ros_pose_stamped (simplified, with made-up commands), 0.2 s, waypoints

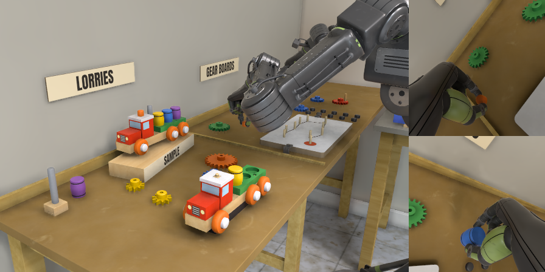R 550 -155 932, 0 0 -100, 99 -12 0, 18, tips 15 24 124, 16 68 125, 6 45 63, -10 43 56, -22 42 50. L 439 219 871, -1 0 -100, -100 9 1, 5, tips 15 -32 124, 16 -60 125, 7 -45 63, -10 -42 56, -22 -42 51. Base. Camera -403 1071 1244, 73 -59 -34, -63 -78 1
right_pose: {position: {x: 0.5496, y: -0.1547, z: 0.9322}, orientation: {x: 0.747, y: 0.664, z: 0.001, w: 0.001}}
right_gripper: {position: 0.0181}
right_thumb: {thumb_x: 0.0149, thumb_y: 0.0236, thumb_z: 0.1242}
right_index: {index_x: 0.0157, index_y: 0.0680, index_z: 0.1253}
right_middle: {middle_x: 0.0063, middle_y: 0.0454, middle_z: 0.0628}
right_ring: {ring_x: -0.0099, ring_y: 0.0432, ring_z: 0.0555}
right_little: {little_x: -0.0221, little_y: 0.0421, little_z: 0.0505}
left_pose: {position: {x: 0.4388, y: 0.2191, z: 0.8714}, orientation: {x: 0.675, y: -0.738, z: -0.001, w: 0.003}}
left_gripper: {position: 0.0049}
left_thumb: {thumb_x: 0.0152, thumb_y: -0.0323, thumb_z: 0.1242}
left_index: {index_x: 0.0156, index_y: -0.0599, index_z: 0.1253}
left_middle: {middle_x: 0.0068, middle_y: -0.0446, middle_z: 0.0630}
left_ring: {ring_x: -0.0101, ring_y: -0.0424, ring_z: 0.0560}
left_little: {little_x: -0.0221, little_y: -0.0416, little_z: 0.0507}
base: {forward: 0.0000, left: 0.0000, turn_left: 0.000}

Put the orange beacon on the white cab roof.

right_pose: {position: {x: 0.5493, y: -0.1556, z: 0.9323}, orientation: {x: 0.748, y: 0.664, z: 0.002, w: 0.001}}
right_gripper: {position: 0.0028}
right_thumb: {thumb_x: 0.0153, thumb_y: 0.0347, thumb_z: 0.1221}
right_index: {index_x: 0.0163, index_y: 0.0577, index_z: 0.1232}
right_middle: {middle_x: 0.0064, middle_y: 0.0446, middle_z: 0.0634}
right_ring: {ring_x: -0.0100, ring_y: 0.0434, ring_z: 0.0554}
right_little: {little_x: -0.0214, little_y: 0.0412, little_z: 0.0511}
left_pose: {position: {x: 0.4386, y: 0.2182, z: 0.8718}, orientation: {x: 0.675, y: -0.738, z: -0.001, w: 0.003}}
left_gripper: {position: 0.0000}
left_thumb: {thumb_x: 0.0162, thumb_y: -0.0440, thumb_z: 0.1210}
left_index: {index_x: 0.0176, index_y: -0.0489, index_z: 0.1214}
left_middle: {middle_x: 0.0067, middle_y: -0.0446, middle_z: 0.0629}
left_ring: {ring_x: -0.0106, ring_y: -0.0419, ring_z: 0.0567}
left_little: {little_x: -0.0218, little_y: -0.0416, little_z: 0.0506}
base: {forward: -0.0191, left: 0.0409, turn_left: 0.001}
